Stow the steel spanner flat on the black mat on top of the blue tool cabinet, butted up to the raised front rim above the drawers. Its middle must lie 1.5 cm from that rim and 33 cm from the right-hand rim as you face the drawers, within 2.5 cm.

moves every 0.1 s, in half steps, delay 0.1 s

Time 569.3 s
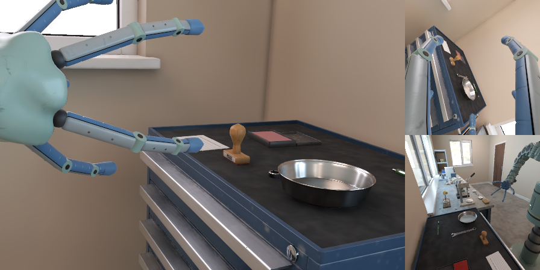C514 R482515367546507588589493454182t500400692i595469692m559581692r441581692l405469692e426462291

hold
R511502513498502503500t500506500i494502500m497495500r503495500l506502500
R528504532496504509500t500512500i489504500m493491500r507491500l511504500
R547506555491504516500t500511500i489503500m493491500r507491500l511503500
R561506573491506520500t500508500i490503500m494491500r506491500l510503500
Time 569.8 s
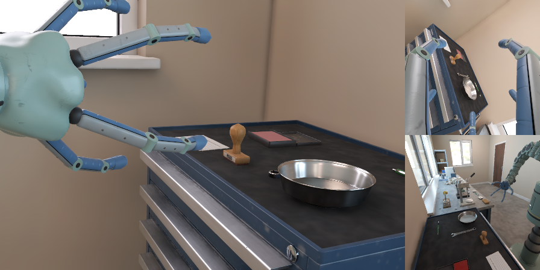C514 R486516371547511587588495453168t500410692i586472692m553573692r447573692l414472692e427461293

R571506583488510524500t500505500i490503500m494491500r506491500l510503500
R575508585486512527500t500505500i490503500m494491500r506491500l510503500
R574510589485512528500t500506500i490503500m494491500r506491500l510503500
R575510588485514528500t500508500i490503500m494491500r506491500l510503500
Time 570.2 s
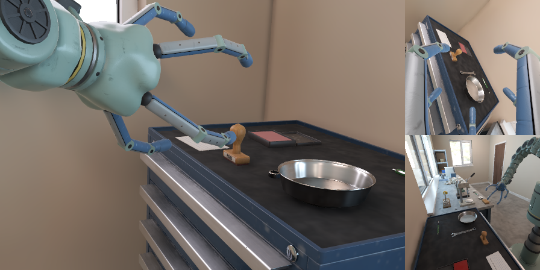C514 R501519388549526583585507448144t500418692i573476692m545562692r455562692l427476692e438455305

R574512589485516528500t500508500i490503500m494491500r506491500l511503500
R574512589485518528500t500509500i489503500m493491500r507491500l511503500
R576512590483520527500t500509500i489503500m493491500r507491500l511503500
R573514591482522529500t500509500i489504500m493491500r507491500l511504500
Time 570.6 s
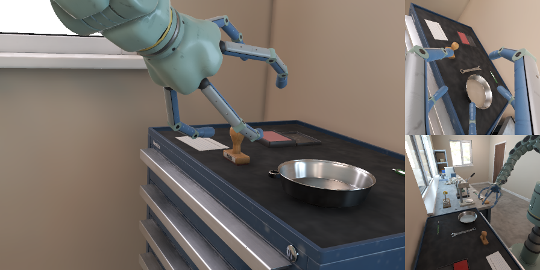C514 R515522404549542576578516440121t500428692i561480692m537552692r463552692l439480692e452447323

R571514587482524529500t500509500i489504500m493491500r507491500l511504500
R570516581482526529500t500509500i489504500m493490500r507490500l511504500
R562518571484526526500t500510500i489504500m493490500r507490500l511504500
R555514561485524521500t500510500i488504500m493490500r507490500l512504500
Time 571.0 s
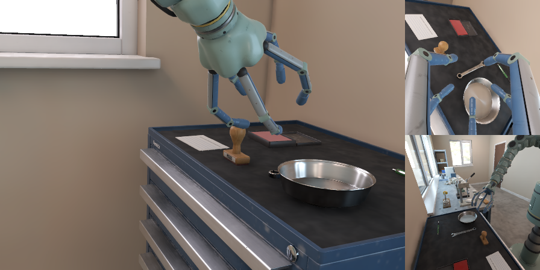C514 R531527423547564561562525426088t500442692i545485692m527538692r473538692l455486692e466437351

R549512552486522517500t500512500i488504500m493490500r507490500l512504500
R540508543488520514500t500512500i489504500m493491500r507491500l511504500
R534504534490516510500t500512500i494502500m497495500r503495500l506502500
R526504526491514509500t500513500i496501500m498497500r502497500l503501500e510492576
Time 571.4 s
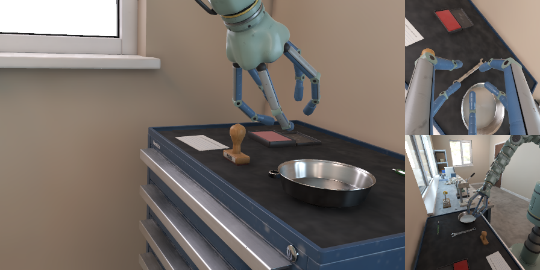C514 R540531433546575548548524416058t500458692i530490692m519525692r482525692l470490692e475430379

R526506526493512507500t500503499i495502499m497495499r503495499l505502499e506500568
R528504527493512507500t500502500i499500500m499499500r501499500l501500500e504504567
R523508526493514510500t500505500
R522508528493514510500t500514497i485505495m491487495r509487495l515505495
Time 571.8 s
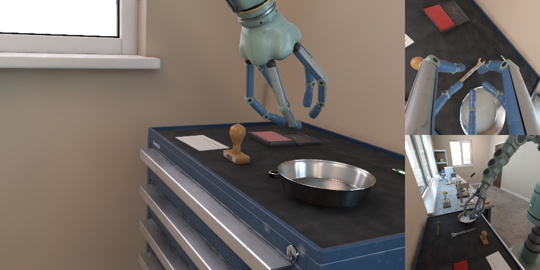C514 R544533437545580541541522411047t500465691i526491691m516522691r484522691l474492691e477429395

R517514532493514510500t500503500i501500500m501501500r499501500l499500500
R517514532494514513500t500498501m503504501r497504501
R520516534492516514500
R526516533490520515500
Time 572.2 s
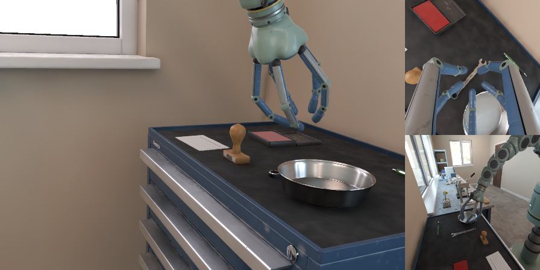C514 R548536443541586530529519406044t500471692i526491691m516522691r484522691l474491691e477434405

R528518527489522512500
R526516519490520507500
R516512509492514504500
hold
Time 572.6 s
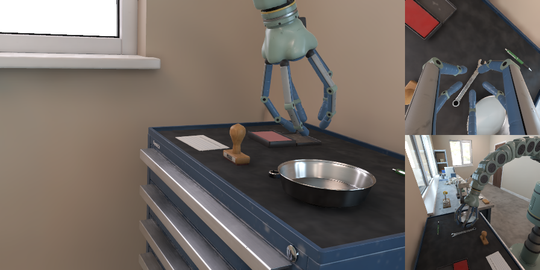C514 R553539448537591518514513402046t500471692i528491692m517523691r483523691l472491692e482443411

hold
R500500500500500500500
hold
R499500502
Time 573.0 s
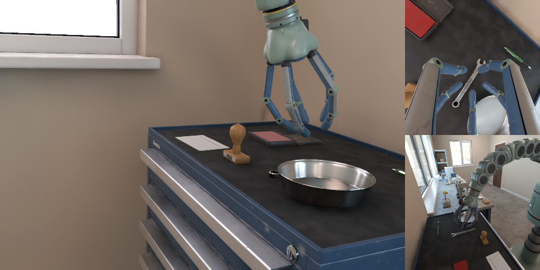C514 R554540448536592516512512402046t500471692i528491692m517523691r483523691l472491692e483445412

hold
hold
R510518497
R519538494
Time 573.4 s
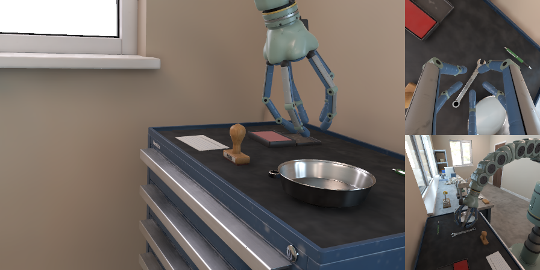C514 R554540448537592516512513402046t500471692i528491692m517523691r483523691l472491692e483445412

R523552492
R520554492
R516546494
R508542496
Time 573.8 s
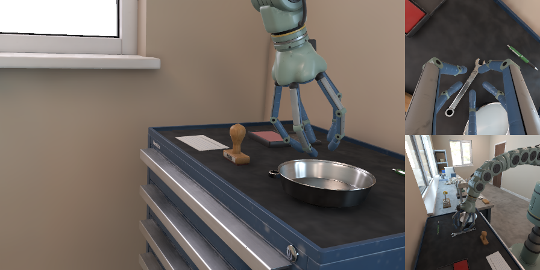C514 R558550446536592516512512402046t500471692i528491692m517523691r483523691l472491692e487455411

R504524501
hold
hold
hold
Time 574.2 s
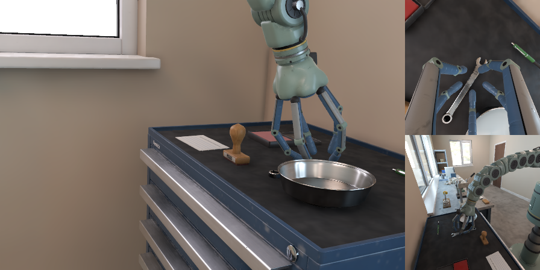C514 R558555446536592516512512402046t500471692i528491692m517523691r483523691l472491692e488460411

hold
R500502500
R501508498
R501510498
R500510500
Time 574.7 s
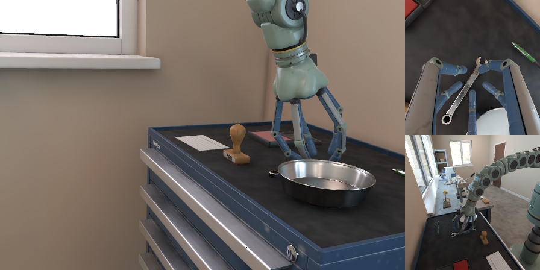C514 R559555446536592516512512402046t500471692i528491692m517523691r483523691l472491692e488461411

R499510502
R500512500
R500512500
R498512499
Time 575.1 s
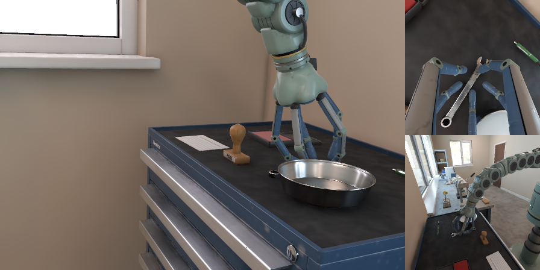C514 R559557446537592516512513402045t500471692i528491692m517523691r483523691l473491691e488463411

R500500500
hold
hold
hold
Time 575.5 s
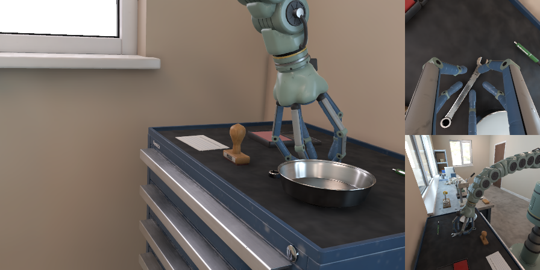C514 R559557446536592516512513402045t500471692i528491692m517523691r483523691l473491691e488463411

hold
hold
R494504498t500504500i496501500m498497500r502497500l503501500
R489506495t500506500i495502500m497496500r503496500l505501500
R487508494t500506500i495502500m497496500l504501500
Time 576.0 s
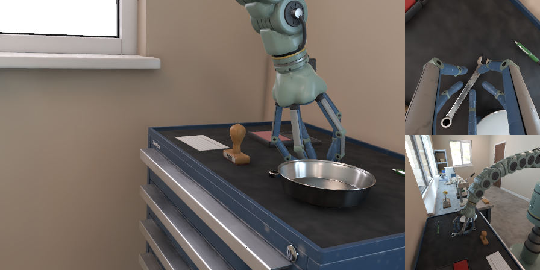C514 R558558446537592516512513402041t500473692i526492692m516522691r485521691l475492691e488462411

R491508496t500506500i495502500m497496500r502497500l504501500
Rt500505500i495502500m497496500r502497501l503501501
R498504499t500505500i495502500m497496500l502501501
Rt500505500i495502500m497496500r501498501l502501501
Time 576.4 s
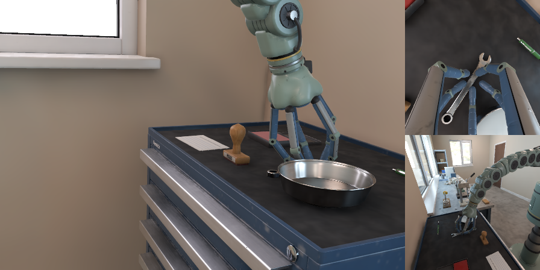C514 R556558445536592516512513402027t500481692i519494692m512517691r489515691l482494691e487461411

Rt500505500i495502500m497496500r502497501l503501501
Rt500505500i495502500m497496500l504501501
Rt500505500i495502500m497496500r503496500l504501500
Rt500505500i495502500m497496500r503495500l506502500
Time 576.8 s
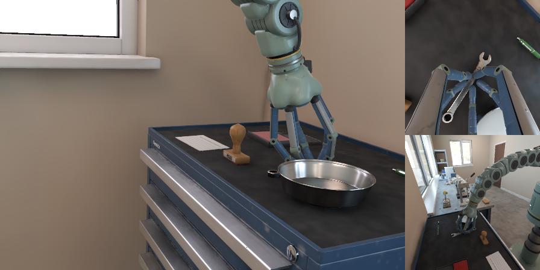C514 R556558445536592516512512402018t500487692i513496692m509512691r490514692l483495692e487461411

Rt500505500i495502500m497496500
Rt500505500i495502500m497496500r504495500l506502500
Rt500506500i494502500m497496500r505494499l508502499
Ri493502499m497495500r505493499
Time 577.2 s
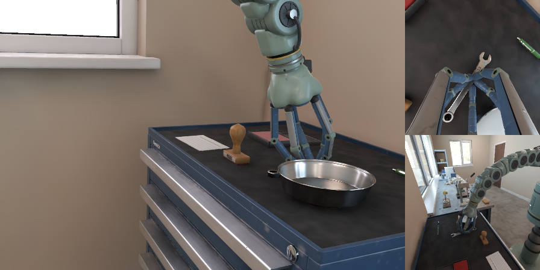C514 R556558445536592516512512402009t500493692i509497693m505507692r490513693l484495693e487460411

R504496501m496495499r505493498l509503498
R503480502i494502498r506492498l509503498
R502458501498496499500t500505498i493502497m497496498r504495497l506502497
R494436501498490499500t500508496i489504495m495493496r507491495l510503495
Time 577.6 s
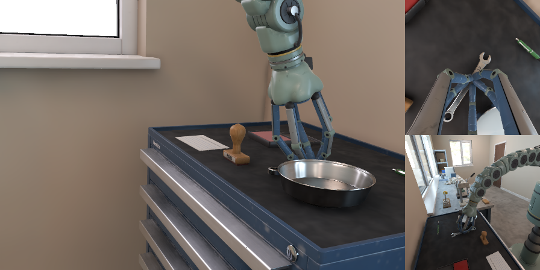C514 R556557445536592516512512402006t500494693i508497694m504505693r491512694l486495694e487459411

R486426500498482499500
R478416499498472499500m495493496
R470420498497464500500i490503496
R467436498498460499500m495493497
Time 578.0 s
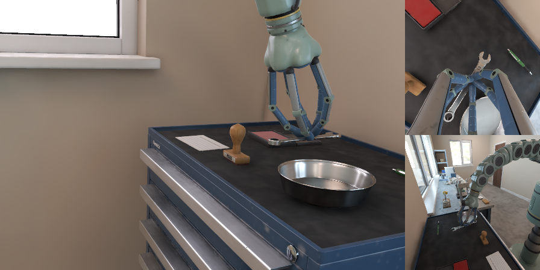C514 R553540445535592520528510405004t500496692i508497693m503505692r491512693l486495693e484446409

R461462499497460500500
R458480497497460500500
R455492498499460502500t500506497i491503496e487488474
R457496499500462500500e485496472
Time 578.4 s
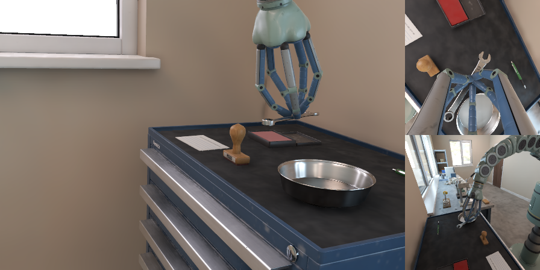C514 R544532445529592527554508416004t500496692i508497693m503505692r491512693l486495693e480436404

R457494499498462499500
R457496499498460499500
R458498500498460499500m495493497
R458498497500462500500i491503496e492500480
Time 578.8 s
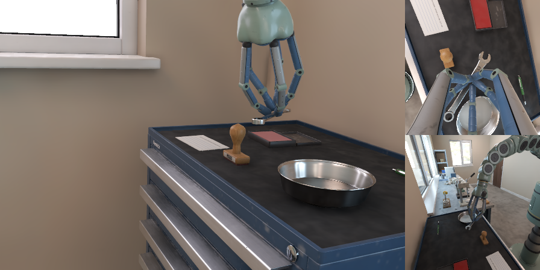C514 R536532445523592532573506431004t500495692i508497693m503505692r491512693l486495693e476435400

R456500496500462500500e493492490
R456504496500460500500t500506497e491486499
R458506497500460497500e493490503
R457508499500462497500i492503496e493494503
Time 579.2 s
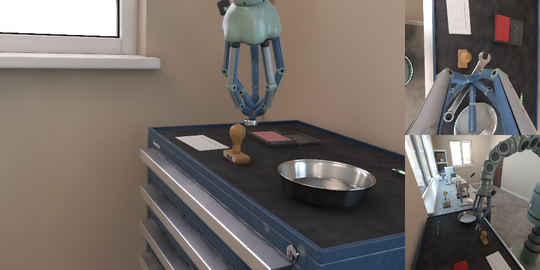C514 R525532445513591538590505457004t500495692i508497693m503504692r491512693l486495693e473434397

R457508494500462497500m495493496e495492504
R459506495500460497500e497496500
R458510497498462499500m495493497e499500502
R458514497498462499500t500506497m495493497e502504501
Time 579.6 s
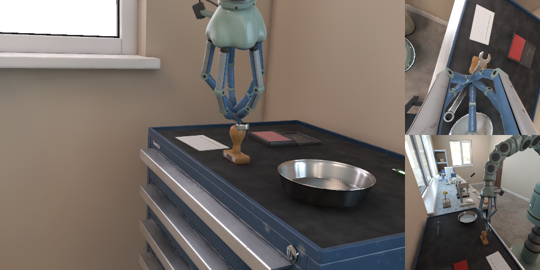C514 R516534444505591540599502484004t500495691i508497693m503504692r491512693l486495693e471432398

R467524498500466500500e508510499
R478540499501470498500e516530492
R488552499501476498500i492503497e519544484
R497552500498484499500
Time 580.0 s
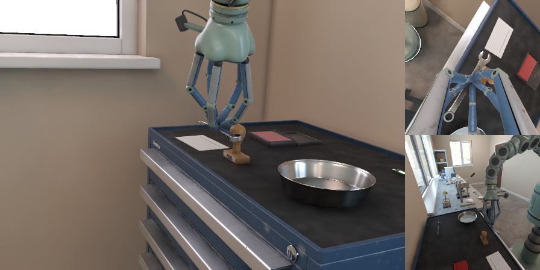C514 R509540444496591541600501507004t500495691i509497693m503504692r491512693l486495693e473435398

R500540500500492500500m495492497
R502518501i493502497
Rt500506497
hold
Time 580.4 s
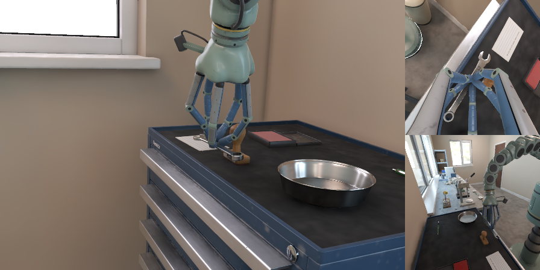C514 R509547444494591540599501513004t500495691i509497693m502503692r491512693l486495693e476442395

R500500500t500506497
hold
hold
R502518501
R503538500t500506497
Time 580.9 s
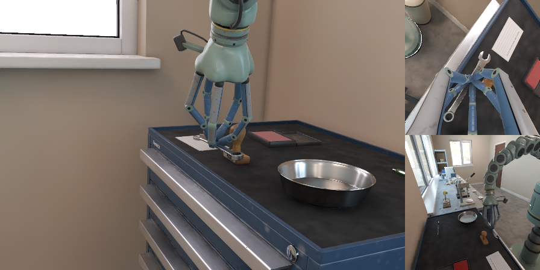C514 R509547444494591540599500513004t500495691i509497693m502503692r491512693l486495693e476442395

R502544501
R503538500
R502530501i493502497
R502522501t500505498
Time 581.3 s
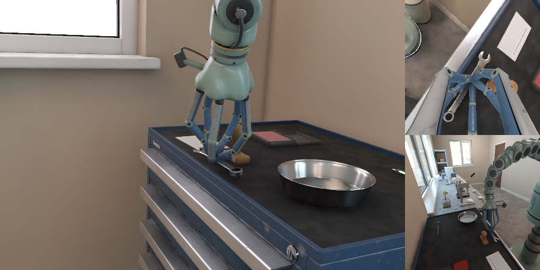C514 R509555444494591540599501513004t500494691i509497693m502503692r491512693l486495693e479449394

R500510500
hold
Ri494502497m495493497
hold
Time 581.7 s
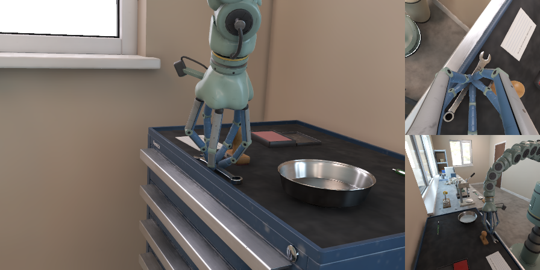C514 R509558444494591540599500513004t500494691i509497693m502503692r491512693l486495692e479451394

Rt500505497
Rt500503498i496501498m496495497r505492497l509503497
Rt500494499i505498499m502502498r502498497l502501498
Rt500485499i514495500m507510499r497504498l495499499
Rt500483500i516495500m509513500r496506499l493498499
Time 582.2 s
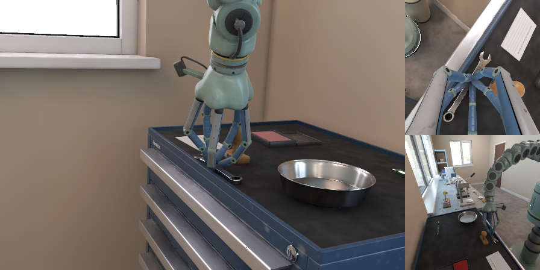C514 R509558444494591540599501513007t500490690i512496692m502503691r491512692l486495692e479451394

Ri511497500m508511501r496506500l493498500
Rt500495501i503499500r498503500l495498500
R498494499t500495501i499500499m501501499r501499499l498499500
R501484498t500501500i492502498m496494498r505493498l506502499
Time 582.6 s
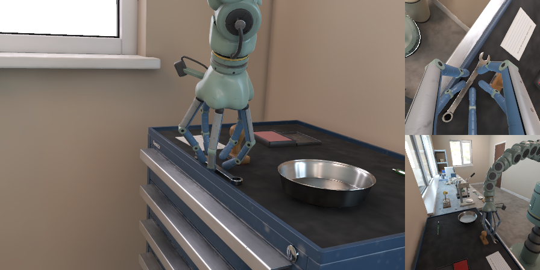C514 R509558444494591540599500513030t500478690i525492692m512516691r487518691l480494691e479451394

R512478496t500507497i486504495m492490495r508488495l513504496
R530486492t500510497i486505495m492489495r509488495l514505495
R540496489t500496502i505498502m505507502r495507502l492498502
R541502487t500494503
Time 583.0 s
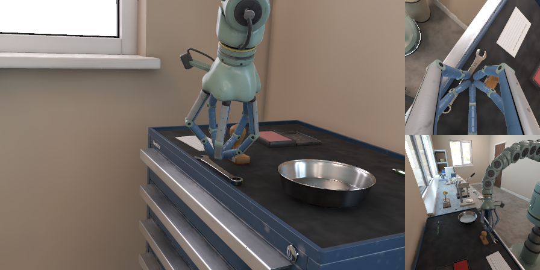C514 R513554443494591540599501513010t500484688i511496687m505506687r495507687l492497687e481449393

R531510490t500495503i509497504
R518518496r498503501
R507518497m501501501
R498512499i499500500m501501501
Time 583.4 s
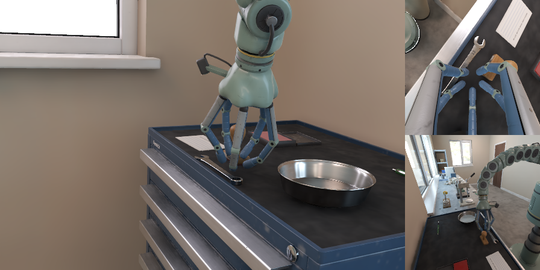C514 R519557442494591540599501513031t500477691i522493692m512517691r487518691l479493691e486453390

hold
hold
hold
R492502497
R486502495
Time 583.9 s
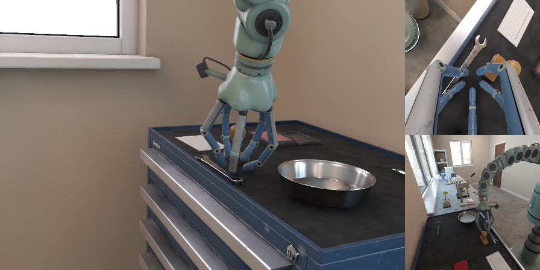C514 R519557441494591540599500513032t500477691i521493692m513518692r487518691l479493691e486454390

R485502494
R487500494
R489498495
R491498496l498499501
